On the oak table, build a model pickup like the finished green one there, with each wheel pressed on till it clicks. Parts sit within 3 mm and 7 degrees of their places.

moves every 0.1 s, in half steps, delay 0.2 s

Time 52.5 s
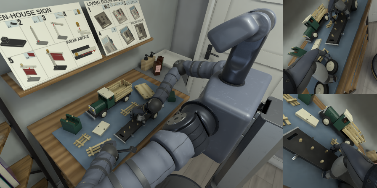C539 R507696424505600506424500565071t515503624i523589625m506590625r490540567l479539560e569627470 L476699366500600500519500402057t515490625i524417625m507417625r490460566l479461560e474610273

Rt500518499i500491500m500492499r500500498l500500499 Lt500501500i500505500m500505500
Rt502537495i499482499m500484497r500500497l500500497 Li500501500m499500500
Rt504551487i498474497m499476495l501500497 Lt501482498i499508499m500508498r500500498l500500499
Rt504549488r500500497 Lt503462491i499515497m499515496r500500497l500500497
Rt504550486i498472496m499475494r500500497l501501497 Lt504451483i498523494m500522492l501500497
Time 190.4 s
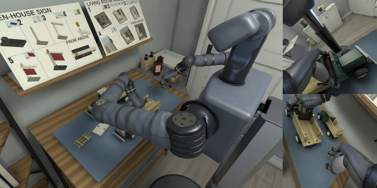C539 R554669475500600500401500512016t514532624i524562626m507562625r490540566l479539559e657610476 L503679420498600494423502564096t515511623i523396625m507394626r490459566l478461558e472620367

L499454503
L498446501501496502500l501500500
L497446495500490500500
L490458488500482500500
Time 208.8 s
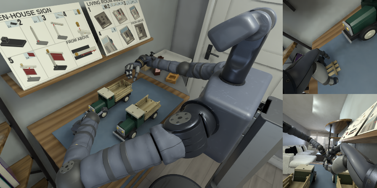C539 R496645465491550414438429466024t515527625i524566626m506566625r490540566l478539559e576631472 L434694394500600500583500445049t515497624i515409625m506457574r490460566l479461560e462621303

L500518500t500492501i500507501m500500499r500500499l500500499
L500510500t500497500i500503500m500500499r500499500
Lt500491500i500508500r500500499
Lt500502500i500499500m500500501r500500501
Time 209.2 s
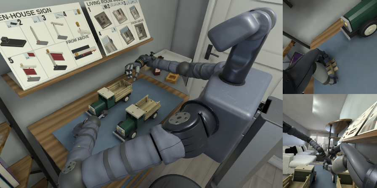C539 R496645465491550414438429466024t515527625i524566626m506566625r490540566l478539559e576631472 L434699394499600500584501445043t515493625i515413626m506456574r490460566l479461560e462624304

Lt500498500i500503500m500500501
Lt500496500i500505500
Lt500496500i500504500
Li500505500
Lt500501500i500501500
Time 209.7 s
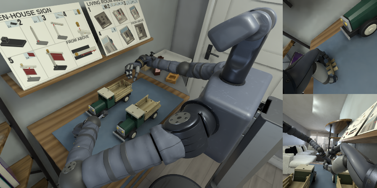C539 R496645465491550414438429466024t515527625i524566626m506566625r490540566l478539559e576631472 L434699394499600500584501445039t515491624i515417626m506457575r490460566l478461559e463624304

Lt500492499i500509499m500500498r500500498
Lt500484498i501516498m500500497r500500497l501500497
Lt501477497i502521497
Lt501479497i502521497m500500497r500500497
Lt501477497i502523496m500500497r500500497l501500498
Lt501477496m500500497l500500498
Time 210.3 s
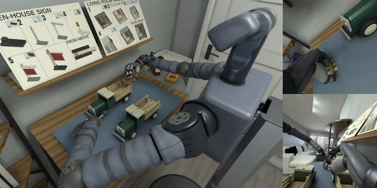C539 R496645465491550414438429466024t515527625i524566626m506566625r490540566l478539559e576631472 L434699394499600500584501445034t515487624i515421625m506456572r490460564l479461557e463624304

Lm500500497r500500497l500500498
Lm500500497r500500497l500500498
R502498499
R506492494499498498500 L500498500m500500497r500499497l500499498
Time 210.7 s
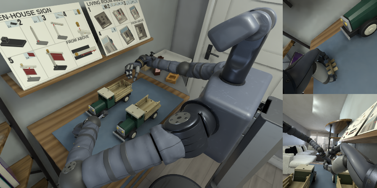C539 R496645465491550414438429466024t515527625i524566626m506566625r490540566l478539559e576631472 L434699394499600500584501445033t515487624i515421625m506456568r491460560l479461554e463624304

R513484487494496494500 L500492500
R526474474491494489500 L500478500m500500497
R537466462489490483500 L503464501502502499500
R546466456487488480500e551528505 L506448501503506501500m500499498r499499499l500499499
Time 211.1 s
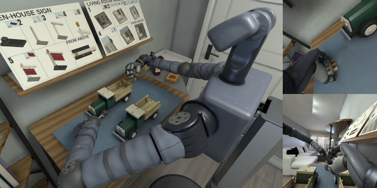C539 R498643463494547412437430466024t515527625i524566626m506566625r490540566l478539559e578632473 L434698394499600500584500445033t515487624i515421625m506456565r491459557l479460552e462624304

R544470457486490483500 L506434501506512501500
R534482464489492486500 L508424502511518502500e497458466
R523490476493494490500 L512416504516524502500r500498499e502458458
R510496489 L520414506517526501500e506464458
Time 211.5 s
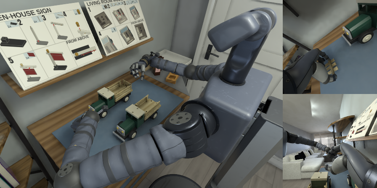C539 R508636454507539408430436467024t515527625i524566626m506566625r490540566l478539559e589637474 L435686395499600504580503440034t515487624i515421625m506455563r490459557l478459551e462620301

L524414508517528501500e508468461
R500500500e497508495 L526416511519530500500e509468466
Re497508495 L532418513519530500500e508470471
L537422517518528498500e506474477
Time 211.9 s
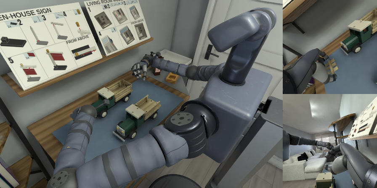C539 R510635451510538408429438467024t515527625i524566626m506566625r490540566l478539559e592639475 L440667397499599516566513426034t515487624i515421625m506455563r490457556l478459551e463612292

L542424521519528497500
L548430523518530495500
L554436525518530495500
L556442528517528494500
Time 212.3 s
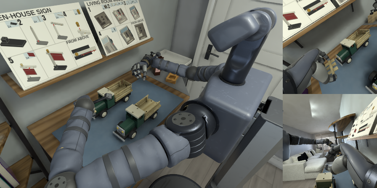C539 R510635451510537408429438467024t515527625i524566626m506566625r490540566l478539559e592639474 L448650401506595530549523416034t515487624i515421625m506455563r490457556l478459551e464606287

L560448530516528492500
L567454533516530492500
L571460535516530492500
L572470537516528492500
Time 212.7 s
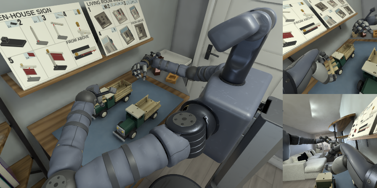C539 R510635451510537408429438467024t515527625i524566626m506566625r490540566l478539559e592639474 L461638408517590539531532411034t515487624i515421625m506455563r490457556l478459551e464604287

L574478538515528490500
L577484538516530487500e487518539
L578492540516530487500e487522546
L577500541513528487500
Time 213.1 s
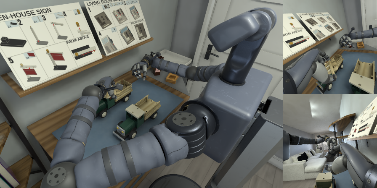C539 R510635451510538408429438467024t515527625i524566626m506566625r490540566l478539559e592639474 L478631416532584544514542410034t515487624i515421625m506455563r490457556l478459551e462606293

L577504541513528487500
L577512541512528485500
L574520540512528485500
L567524538510528486500
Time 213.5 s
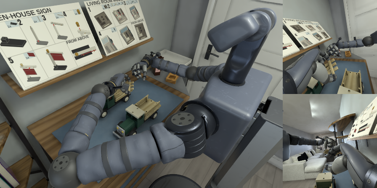C539 R510635452510538408429438467024t515527625i524566626m506566625r490540566l478539559e592639474 L495631425550575543499550414034t515487624i515421625m506455563r490457556l478459551e459613304

L558526531509524487500
L543522522506516491500
L526516514506510494500
L513508506
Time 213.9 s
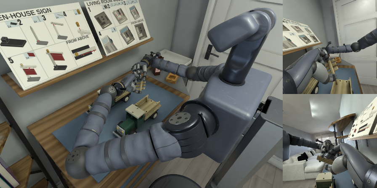C539 R510635452510538408429438467024t515527625i524566626m506566625r490540566l478539559e592639474 L510636433565567537488557418034t515487624i515421625m506455563r490457556l478459551e462628318

hold
hold
hold
R501502497498500501500
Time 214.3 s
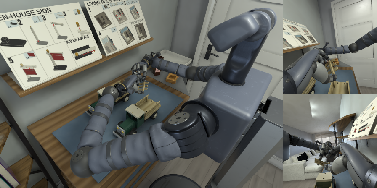C539 R510635452510538408429438467024t515527625i524566626m506566625r490540566l478539559e592639474 L512638434567565536487558420034t515487624i515421625m506455563r490457556l478459551e463632321

R501506490498498501500
R501510480499496503500
R503512472
R503512472498498501500
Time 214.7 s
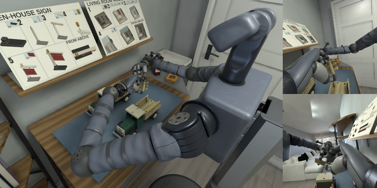C539 R510636450511537408430437467024t515527625i524566626m506566625r490540566l478539559e592640474 L512638434567565536487558420034t515487624i515421625m506455563r490457556l478459551e463632321

R504510476t500504500i500496500m500496500
R502506482t500508498i500496499m500497499
R501504490t500503500i500497500m500497500
Rt500501500
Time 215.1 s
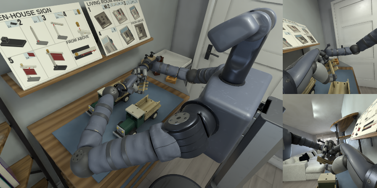C539 R511638444511536408431436466018t515531625i524563626m506563625r490540566l478539559e593644472 L512638434567565536487558420034t515487624i515421625m506455563r490457556l478459551e463632321

hold
R502500499t500505500i500495500m500495500 Lt500477496
Ri500494500
Rt500505500i500494500m500495500
Rt500505500i500494500m500495500
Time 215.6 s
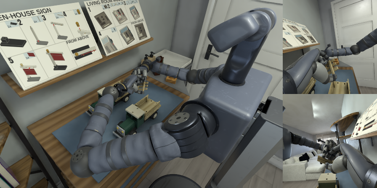C539 R511639444511536408431436466015t515532625i524562626m506562625r490540566l478539559e594644472 L512638434567565536487558420034t515487624i515421625m506455563r490457556l478459551e463632321

Rt500505500i500494500m500495500
Rt500505500i500494500m500495500
Rt500503499i499497499m500499500
Rt501512495i498493497m499496497r500500499l501500499
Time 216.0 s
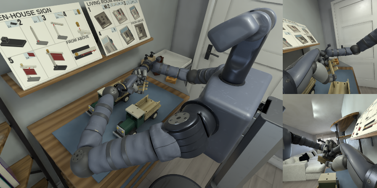C539 R511639444511536408431436466003t515538625i524555626m506556626r490540566l478539559e594644472 L512638434567565536487558420033t514487624i515421625m506455563r490457556l478459551e463632321

Rt502522491i497489495m499492495r500500497l501500497
Rt503527488i497486494m499489494
Rm499489494r500500497
Ri496486494m499488494r500500497l501500498
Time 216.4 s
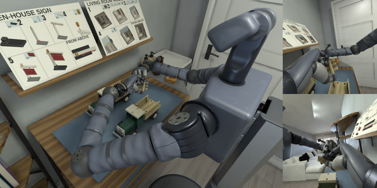C539 R511639444511536408431436466000t515539624i524554626m506555625r490540565l479539558e594644472 L512638434567565536487558420033t514487624i515421625m506455563r490457556l478459551e463632321

Rl501500498
Rr500500497l500500498
Rr500500497l500500498
Lt501488499i501512499
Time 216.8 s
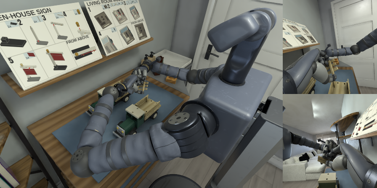C539 R511639444511536408431436466000t515540624i524554626m506554625r490540561l479539555e594644472 L512638434567565536487558420033t514487624i515421625m506455563r490457556l478459551e463632321

Rr500501497l500501498 Lt500501500i500501500
Lt500502500i500499500
Lt500503500i500497500
Rr500501499l500501499 Lt500503500i500496500
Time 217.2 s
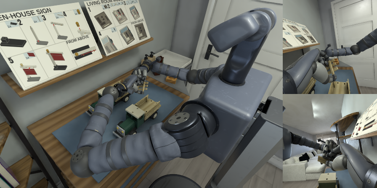C539 R511639444511536408431436466000t515540624i524554626m506554625r490541557l479540552e594644472 L512638434567565536487558420036t513489624i514419626m506455563r490457556l478459551e463632321

Lt500507500i500492500m500501503r500501502l500501502
Lt501506500m500501506r500503503l501503503
Rr499501499l500501499 Lm500500507r500502506l500502505
Lt502501500i501499500m500500506r500501504l500501503
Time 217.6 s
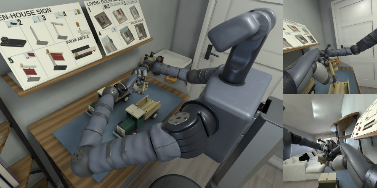C539 R511639444511536408431436466000t515540624i524554626m506554625r490542557l478541551e594644472 L512638434567565536487558420043t513493624i514414626m506456564r490458557l478459552e463632321

Lt501500500m500500506r500500503l500500502
Lr500500502l501500502
Lm500500503r500500502
Lr500500502
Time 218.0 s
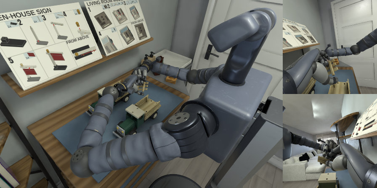C539 R511639444511536408431436466000t515540624i524554626m506554625r490542556l478542551e594644472 L512638434567565536487558420047t515496624i515411626m506456572r490460562l478461556e463632321

Lr500500502l500500502
Lr500500502
L497498499r500500502e496490500
L493494497l500500501e496490498
L487488491
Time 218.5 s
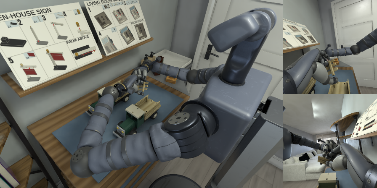C539 R511639444511536408431436466000t515540624i524554626m506554625r490542556l478542551e594644472 L512638434567565536487558420047t515496624i515411626m506456574r490460565l479461559e463632321

L479480485
R502496499503500501500 L469476477498498504500
R504490502506500498500 L461480468495496508500
R514480507512498497500 L456492454493492512500
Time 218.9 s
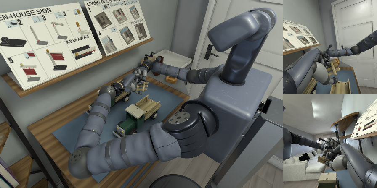C539 R511639444511536408431436466000t515540624i524554626m506554625r490542556l478542551e594644472 L509634432566565536487558420047t515496624i515411626m506456574r490460566l478461559e463630319

R525472513519498497500 L455508446489486516500
R535470518524496496500 L456518440487482520500e497448426
R544476524528496496500 L457526437485482521500e503448424
R549490528530496495500 L457530437485482521500e510456431
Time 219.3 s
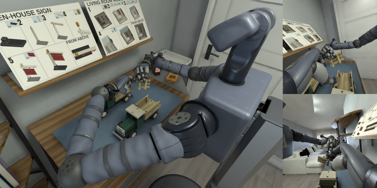C539 R514634446513546412430442459000t515540624i524554626m506554625r490542556l478542551e596640475 L498634422556574537488551415047t515496624i515411626m506456574r490460566l478461559e461623308

R549504528530496495500 L456534440483482521500e514460436
R545520526530496495500 L456536440481482519500
R540532522531496497500 L458538442481482519500
R534542516531494497500 L459540443481482519500
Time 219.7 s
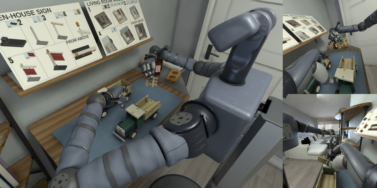C539 R525634452518564425430455445000t515540624i524554626m506554625r490542556l478542551e604633481 L488642408538586534493539408047t515496624i515411626m506456574r490460566l478461559e463613292

R528548513531494497500t503525489i497485493m500489494r500501500e524484508 L459540443480482520500
R523554509531496497500 L457542444479482519500
R519556507531496497500 L460544445479482516500
R513558506531496497500 L461548447479480516500
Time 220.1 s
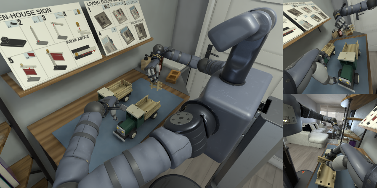C539 R532644456522579443431471434000t515539624i525553626m507554625r490543556l478542551e610629483 L479651395521594525502525403047t515496624i515411626m506456574r490460566l478461559e467607281

R509560503529496498500 L462548448478480517500
R506558498527496497500 L461548451478482514500
R502552496522498498500 L465546456480484513500
R497544492516498499500 L472538464483488511500
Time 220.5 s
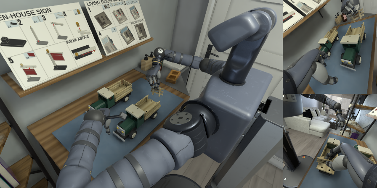C539 R535658458525589463432489427000t515539624i526552625m508555625r490543556l478542551e613629483 L470661383507599512514510402047t515496624i515411626m506456574r490460566l478461559e471604275

R493538490 L482526476488492508500
R493528490503500501500t504526489i494488495 L489514486493494504500
R496520493
R497510495
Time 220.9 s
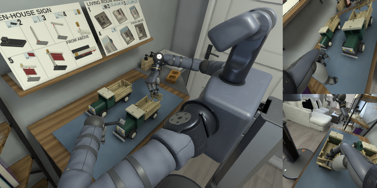C539 R535667457526592472433496426000t515539624i526552625m508555625r490543556l478542551e613631482 L464669376500600501522501402047t515496624i515411626m506456574r490460566l478461559e473604273

hold
R500500500t505525489i498485493
hold
hold
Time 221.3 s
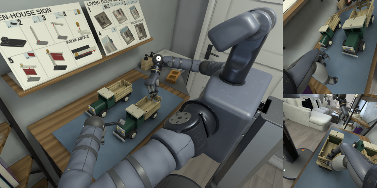C539 R534669456526592472433496426000t515540624i522554626m508555625r490543556l478542551e613632481 L463669375500600501523501403047t515496624i515411626m506456574r490460566l478461559e473604273

R500500500
R498504501500502500500
R498508501500504500500
R500510500499504498500
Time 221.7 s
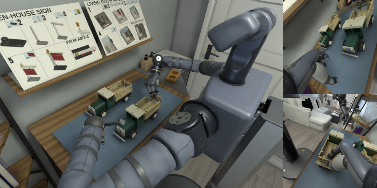C539 R534670456526592472433496426000t515540624i522554626m508555625r490543556l478542551e613632481 L463669375500600501523501403047t515496624i515411626m506456574r490460566l478461559e473604273

R500508500
R500508500
R500508500
R500510500
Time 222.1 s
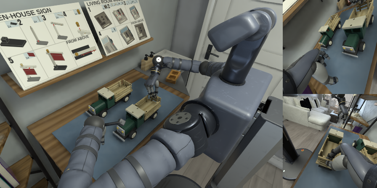C539 R534671456526592471431497427000t515540624i522554626m508555625r490543556l478542551e613633481 L463669375500600501523501403047t515496624i515411626m506456574r490460566l478461559e473604273

R500510500
R500510500
R500508500
hold
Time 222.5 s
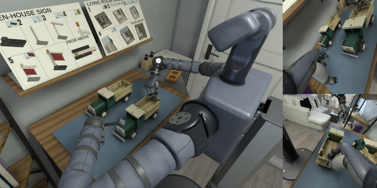C539 R534673456526592471431497427000t515540624i522554626m508555625r490543556l478542551e613634481 L463669375500600501523501403047t515496624i515411626m506456574r490460566l478461559e473604273

hold
Rt502513495i500493497m499494497
Rt499500500i500499500m500499500
Rt500498500i500501500m500501500
Rt500498500i499503500m500503500
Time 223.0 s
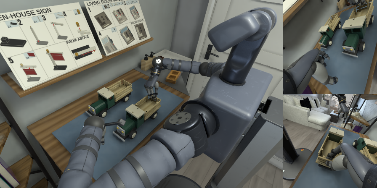C539 R533674456526592471431497427001t515539624i523554626m508555625r490543556l478542551e613634480 L463669375500600501523501403047t515496624i515411626m506456574r490460566l478461559e473604273

Rt500497500i500504500m500504500
Rt500494500i500508500m500507500r500499502l500499501 L500500500
Ri501506500m499505500r500500504l501497503
Rr500499504l500499504
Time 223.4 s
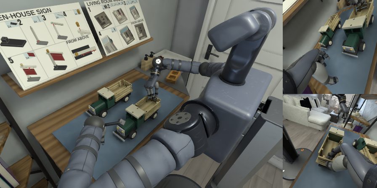C539 R534674456526592471431497427007t515536625i522558626m508558625r490543556l478542551e613634480 L463669375500600501523501403047t515496624i515411626m506456574r490460566l478461559e473604273

Ri501501500r500497504l501499503
Rr500498504l501499506
Rr500499504
Rr500500504
